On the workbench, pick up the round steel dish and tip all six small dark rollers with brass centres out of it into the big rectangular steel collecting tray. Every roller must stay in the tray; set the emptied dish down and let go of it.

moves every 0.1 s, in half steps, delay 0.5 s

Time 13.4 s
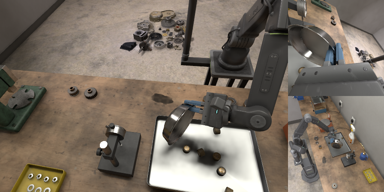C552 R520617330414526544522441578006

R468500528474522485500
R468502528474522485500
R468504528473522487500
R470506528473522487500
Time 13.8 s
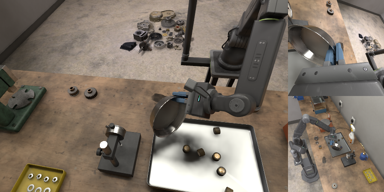C552 R513616337427546550526451583006

R471504525471522488500
R471506525472522490500
R471508525471522493500
R471508523471522493500
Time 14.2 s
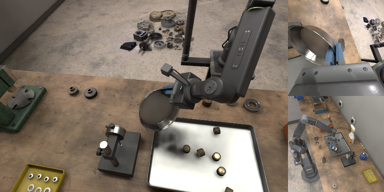C552 R506617343443564551535463586006

R472508520469522493500
R472510520470522495500
R472512520470522495500
R471512519471522497500
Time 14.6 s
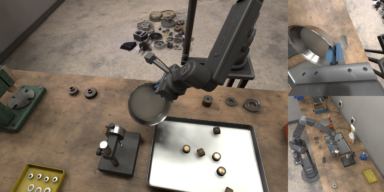C552 R500619349457579544546477586006

R470514517469522498500
R470516517470522500500
R470518517470522500500
R471520514470522502500
